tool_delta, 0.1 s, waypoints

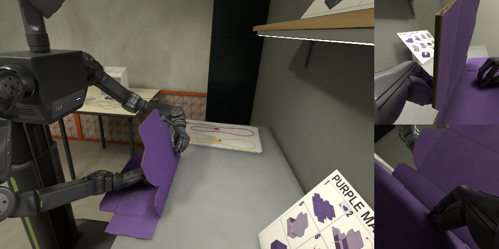R -129 563 695, 72 66 22, 63 -75 21, 0, tips 12 42 101, 18 44 106, 3 43 105, -11 40 103, -23 40 92. L -36 490 823, -27 81 -53, -55 32 77, 0, tips 9 -45 100, 17 -32 101, 3 -46 109, -10 -38 102, -23 -40 92. Base. Camera 1392, 1 40 92, 100 -3 0

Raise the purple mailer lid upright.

R498495507501501501500t502499501i499493498m501496499r501497499l499500500 L510515520496481517500t508478487i499510494m502517490r500500500l500500500 B500500500
